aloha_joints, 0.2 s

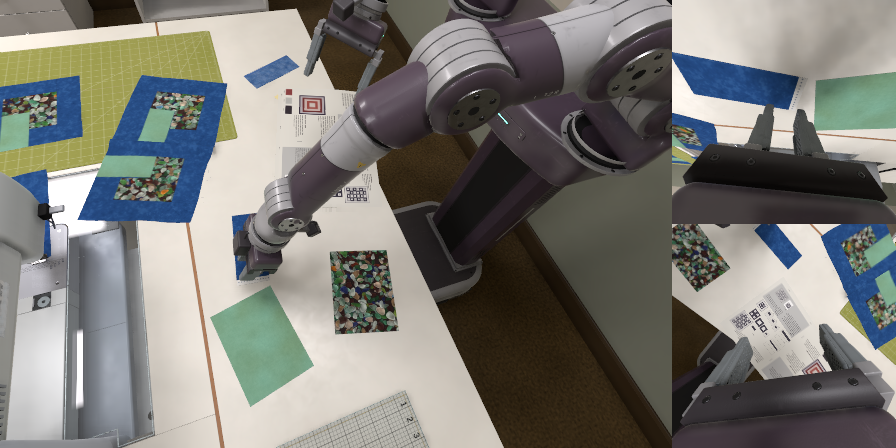R joints -8 -2 39 122 109 7 30, 391 -117 243, 37 17 -91, 74 -65 18, 94. L joints -7 67 23 55 0 12 0, 632 120 43, 39 -5 -92, 12 99 0, 30. Torso joints 760. Camera 602 391 676, -23 -43 -87, -94 32 9
[-0.120, 1.167, 0.401, 0.965, -0.007, 0.208, 0.005, 0.32, -0.138, -0.029, 0.680, 2.125, 1.895, 0.125, 0.518, 1.00, 0.760]

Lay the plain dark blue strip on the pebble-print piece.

[-0.123, 1.183, 0.405, 0.958, -0.014, 0.194, 0.014, 0.32, -0.138, -0.028, 0.679, 2.125, 1.894, 0.125, 0.518, 1.00, 0.760]
